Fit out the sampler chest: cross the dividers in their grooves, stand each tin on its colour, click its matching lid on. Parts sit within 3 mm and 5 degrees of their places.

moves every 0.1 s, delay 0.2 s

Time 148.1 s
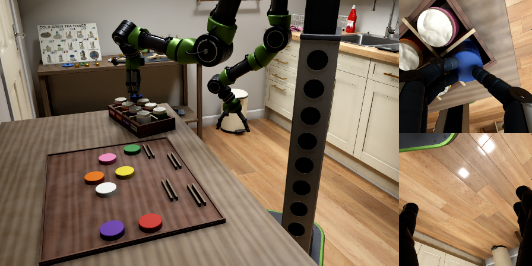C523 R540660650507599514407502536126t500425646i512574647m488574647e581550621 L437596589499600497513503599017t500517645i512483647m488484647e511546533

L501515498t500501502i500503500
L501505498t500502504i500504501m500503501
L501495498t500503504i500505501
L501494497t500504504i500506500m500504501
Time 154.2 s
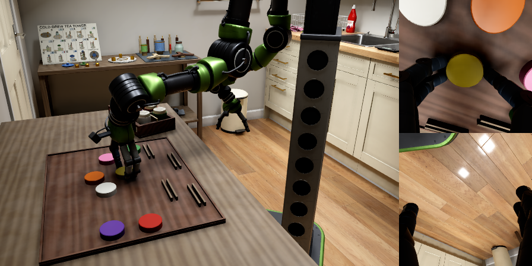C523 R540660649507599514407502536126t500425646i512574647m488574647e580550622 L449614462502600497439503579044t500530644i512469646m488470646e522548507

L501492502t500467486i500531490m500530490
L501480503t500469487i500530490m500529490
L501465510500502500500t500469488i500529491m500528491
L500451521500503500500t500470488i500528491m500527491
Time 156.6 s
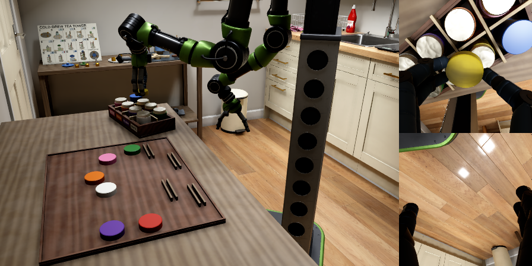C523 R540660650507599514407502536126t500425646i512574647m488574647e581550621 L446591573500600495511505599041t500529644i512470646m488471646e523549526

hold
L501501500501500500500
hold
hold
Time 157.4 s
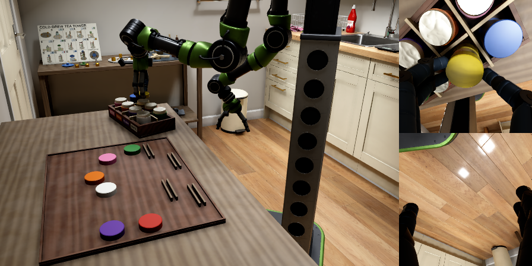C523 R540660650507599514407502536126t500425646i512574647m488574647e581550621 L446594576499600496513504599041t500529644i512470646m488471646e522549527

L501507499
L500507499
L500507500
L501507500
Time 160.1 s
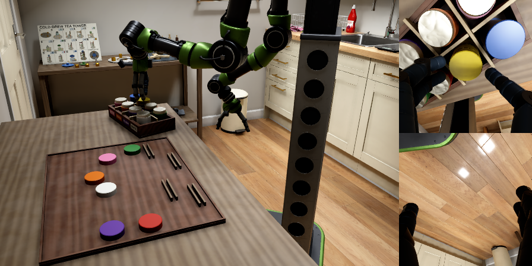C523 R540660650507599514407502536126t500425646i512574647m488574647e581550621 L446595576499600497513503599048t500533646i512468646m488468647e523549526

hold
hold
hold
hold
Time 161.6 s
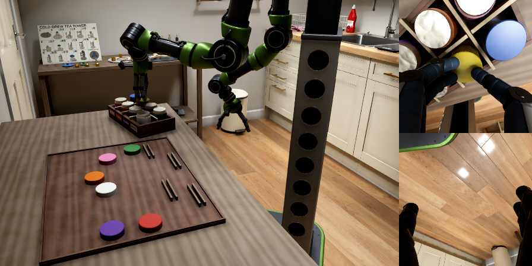C523 R541660649507599514407501536126t500425646i512574647m488574647e580550622 L446596576499600498513502599016t500516645i512484646m488483646e522549526

L502496499500500500500t500501501i500500499m500499500
Lt500497498m500497499
Lt500495498i500499500m500496500
L501498498t500497498i500498501m500496500
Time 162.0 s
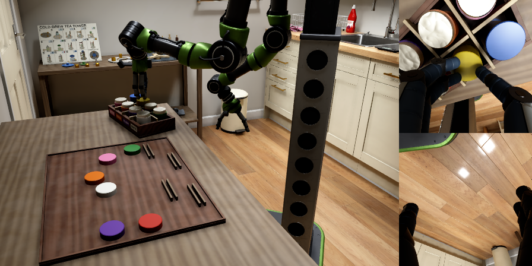C523 R540660650507599514407502536126t500425646i512574647m488574647e581550621 L445595576499600497513503599019t500522648i512484647m488488647e523549526

L502492490500497500500t500508499i500490500m500488500
L504484477500492500500t500517499i500482500m500481500
L508482457500484500500t500519500i500481500m500480500
L511483439500478500500i500486500
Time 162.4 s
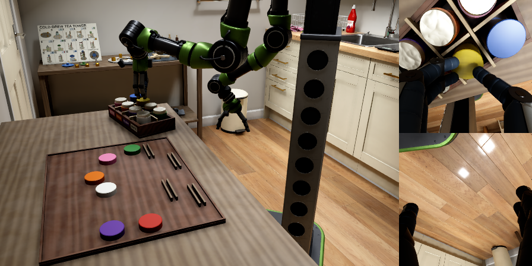C523 R540660650507599514407502536126t500425646i512574647m488574647e581550621 L446594575500600497512503599021t500520646i512482647m488482647e523549526

L514488426500472500500t500506500
L514492421499469500500
L514495419499467500500
L514497419499465500500
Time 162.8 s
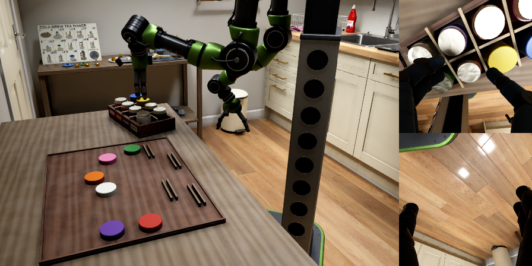C523 R541660650507599514407502536126t500425646i512574647m488574647e581550621 L448588557500600498489502599057t500538646i512464647m488464647e533550521

R500500500 L514499419499463500500
L515500419499462500500
L515500419499461500500
L515500418499461499500
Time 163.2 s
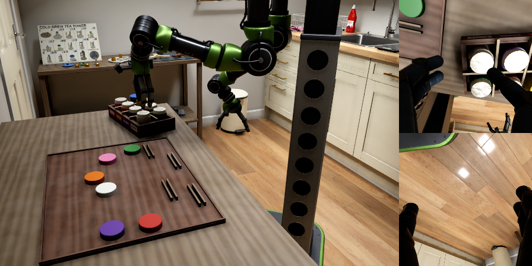C523 R540660650507599514407502536126t500425646i512574647m488574647e580550622 L453587526501600499446502584059t500538646i512463647m488463647e547549522

L514500418499461499500
L514500418498461499500
L513500418498462500500
L514500417498463500500
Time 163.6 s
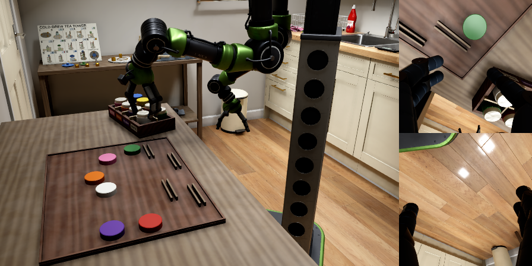C523 R540660649507599514407502536126t500425646i512574647m488574647e580550622 L458587501503600500417502556059t500538646i512463647m488463647e548549525

L514500417499464500500
L514500417499465499500
L514500418499467499500
L514500418499468499500
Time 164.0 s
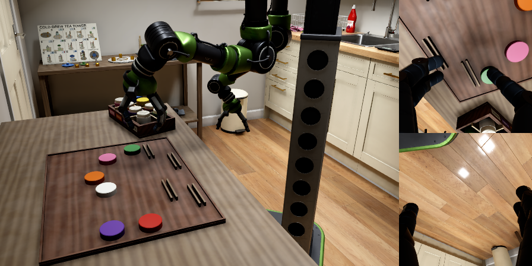C523 R540660650507599514407502536126t500425646i512574647m488574647e580550622 L462587473503600501401503514059t500538646i512463647m488463647e542550525

L514501418499470500500
L514503418499472500500
L514507418498474500500
L514514420498475499500
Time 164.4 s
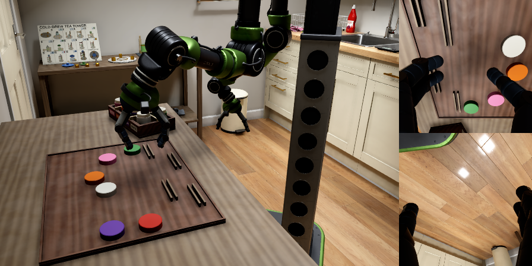C523 R540660649507599514407502536126t500425646i512574647m488574647e580550622 L467588442503600502404504472059t500538646i512463647m488463647e531549512

L513525427499478499500
L511534437499482500500
L507538457499488500500
L504535475
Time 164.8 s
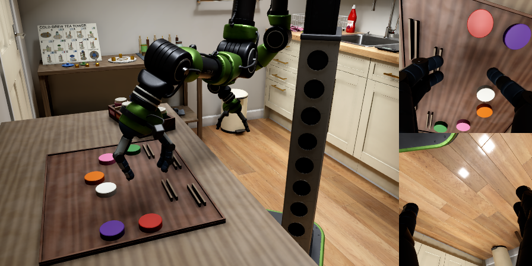C523 R540660649507599514407502536126t500425646i512574647m488574647e580550622 L471592418503600503414504448059t500538646i512463647m488463647e526547501

L502523491499497500500
L501511497
hold
hold
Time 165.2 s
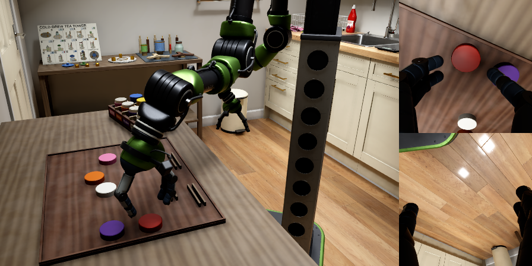C523 R540660649507599514407502536126t500425646i512574647m488574647e580550622 L472604407503600503421504439059t500538646i512463647m488463647e523545493

hold
L501510501
L501521501499501500500
L501525501
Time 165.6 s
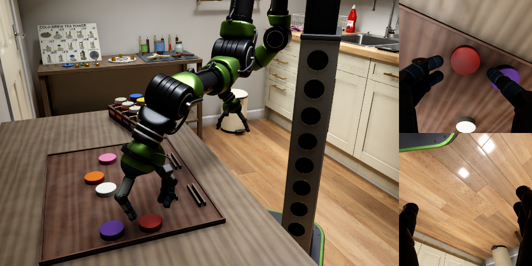C523 R540660649507599514407502536126t500425646i512574647m488574647e580550622 L472606406503600502421504439059t500538646i512463647m488463647e523545493

L501521501
L501512500
hold
hold
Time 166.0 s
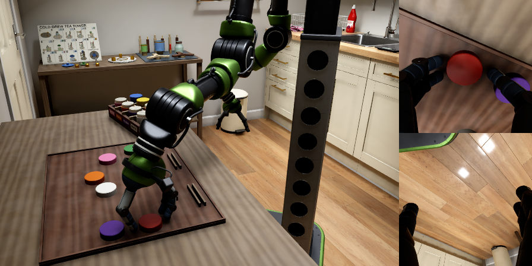C523 R540660649507599514407502536126t500425646i512574647m488574647e580550622 L472613407503600502420503439058t500538646i512463647m488463647e523545493

Lt500501500
hold
Lt500496500i500504500m500504500
Lt500495500i500510500m500510500
Li500505500m500505500
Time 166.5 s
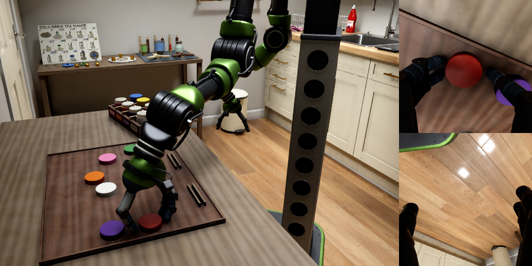C523 R540660649507599514407502536126t500425646i512574647m488574647e580550622 L472614406502600501420503440058t500538646i512463647m488463647e523545493

Lt500495500i500505500m500506500
Lt500495500i500504500m500504500
Lt500495500
Lt500493499i500505499m500505499
Lt500479494i500515496m500516496
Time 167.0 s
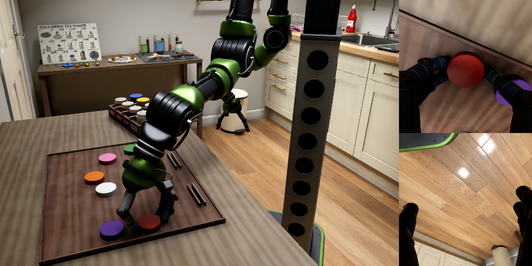C523 R540660649507599514407502536126t500425646i512574647m488574647e580550622 L472614406502600501420503439046t500533646i512470647m488470647e523545493

L501498502t500467487i500524492m500525492
L501487503t500470488m500524492
L500472506500501500500t500473491m500523493
L499456517500505500500t500477492i500522493m500522493
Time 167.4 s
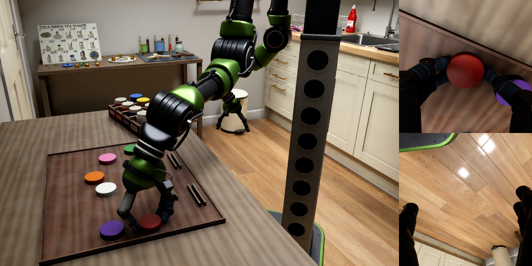C523 R540660649507599514407502536126t500425646i512574647m488574647e580550622 L472614406503600502420503439042t500530645i512472647m488472647e523545493

L498447530500509500500t500478493i500520494m500520494
L495448547500514500500t500479494
L494455560500518500500t500480495i500519495m500519495
L493467570501522500500
